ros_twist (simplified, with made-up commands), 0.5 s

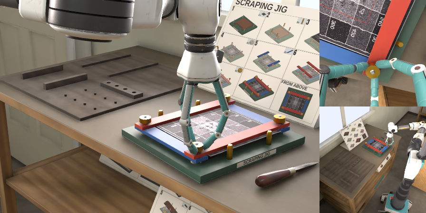R 320 -551 59, 0 0 -100, -51 -86 0, 21, tips 0 -16 198, 15 4 199, -13 13 199. Base. Camera -529 -984 508, 80 49 -36, 52 -85 0

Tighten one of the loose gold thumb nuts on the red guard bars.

twist: {linear: {x: -0.001, y: 0.000, z: 0.001}, angular: {x: 0.00, y: 0.00, z: 0.68}}
gripper: {position: 0.027}
thumb: {thumb_x: 0.000, thumb_y: -0.026, thumb_z: 0.007}
index: {index_x: 0.045, index_y: 0.005, index_z: 0.013}
middle: {middle_x: -0.036, middle_y: 0.037, middle_z: 0.015}
cmd_vel: {linear: {x: 0.000, y: 0.000}, angular: {z: 0.000}}
